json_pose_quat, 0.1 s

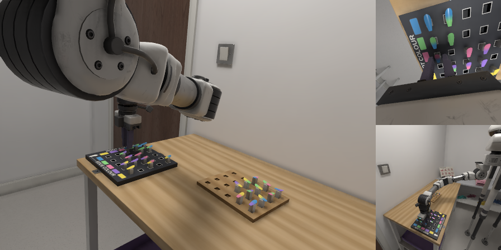R 556 499 50, 1 0 -100, 8 -100 0, 22. Base. Camera 163 -272 382, 64 72 -27, 76 -64 9
{"arm": {"position": [0.556, 0.499, 0.050], "rotation": [0.001, -0.999, -0.039, -0.007], "gripper": 0.022}, "base": [0.000, 0.000, 0.000]}

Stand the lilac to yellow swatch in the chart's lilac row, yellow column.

{"arm": {"position": [0.565, 0.475, 0.068], "rotation": [-0.002, -0.996, -0.088, -0.004]}}
